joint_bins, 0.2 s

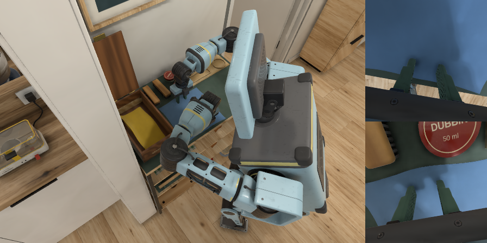R joints 119 51 -94 110 -93 85 -83, 489 -247 859, 1 0 -100, -61 -79 -1, 36. L joints 122 -7 -97 102 86 -80 73, 339 -129 858, 7 -6 -100, -61 -79 0, 37. Torso joints 366. Base. Camera 270 528 1918, 14 -51 -85, -96 -27 0

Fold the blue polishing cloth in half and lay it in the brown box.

126 127 128 126 128 126 126 84 126 127 126 127 126 129 128 85 128 128 128 128
